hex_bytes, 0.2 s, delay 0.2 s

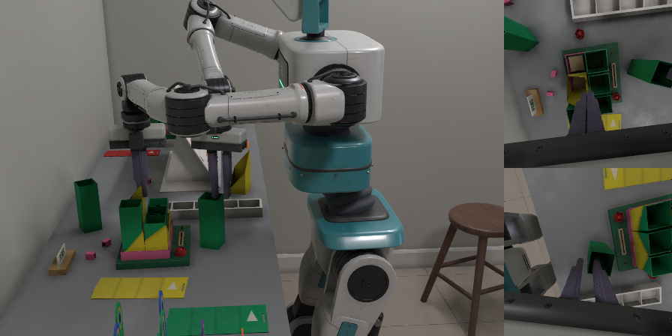R -88 574 1423, 0 100 0, -96 0 30, 20. L -279 555 1395, 0 100 0, 100 0 8, 0. Base. Camera 719, -1 34 94, 100 2 0

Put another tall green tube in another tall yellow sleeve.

801806838800800800FF77FA811859800800800FF7800800800
